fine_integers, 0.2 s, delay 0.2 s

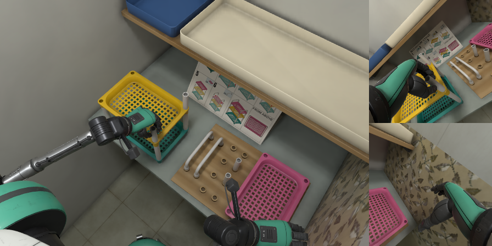R 421 -167 323, 30 -19 -94, 56 -76 33, 96, tips 15 -12 123, 21 106 124, 4 106 125, -13 107 122, -28 104 102. L 420 309 274, 23 -2 -97, -97 5 -23, 14, tips 15 -29 125, 24 -58 125, 6 -57 126, -10 -43 56, -22 -42 51. Camera 170 -72 1094, 36 34 -87, 68 -73 0
42087,-16734,32302,26910,9213,3285,9600,1499,-1207,12305,2110,10569,12423,396,10636,12531,-1253,10673,12161,-2812,10440,10220,41968,30859,27423,-20470,21613,-2506,1355,1488,-2903,12473,2394,-5848,12538,594,-5668,12615,-995,-4293,5571,-2172,-4153,5102

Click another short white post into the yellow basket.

42390,-17115,32257,26920,9194,3290,9600,1492,-1200,12307,2113,10562,12425,393,10631,12533,-1256,10666,12164,-2813,10435,10223,42156,30645,26989,-20467,21613,-2447,0,1678,-4407,12022,2193,-5195,12336,567,-4969,12300,-1007,-4322,5548,-2133,-4153,5103
